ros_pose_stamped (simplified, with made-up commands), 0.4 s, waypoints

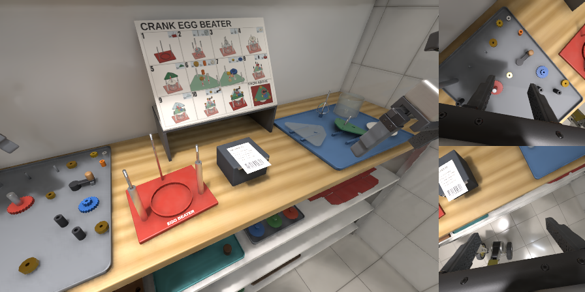R 375 -300 228, 34 6 -94, 17 -99 0, 110. L 453 448 189, 26 -16 -95, -52 -86 1, 56. Base. Camera 127 -2 417, 80 -2 -60, -2 -100 0
right_pose: {position: {x: 0.3751, y: -0.2997, z: 0.2276}, orientation: {x: -0.981, y: -0.085, z: -0.173, w: 0.014}}
right_gripper: {position: 0.1100}
left_pose: {position: {x: 0.4530, y: 0.4477, z: 0.1892}, orientation: {x: 0.952, y: -0.265, z: 0.148, w: 0.045}}
left_gripper: {position: 0.0561}
base: {forward: 0.0000, left: 0.0000, turn_left: 0.000}

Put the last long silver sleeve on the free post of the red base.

right_pose: {position: {x: 0.3753, y: -0.2999, z: 0.2274}, orientation: {x: -0.981, y: -0.085, z: -0.173, w: 0.013}}
left_pose: {position: {x: 0.4755, y: 0.5361, z: 0.1815}, orientation: {x: 0.981, y: -0.120, z: 0.154, w: 0.016}}
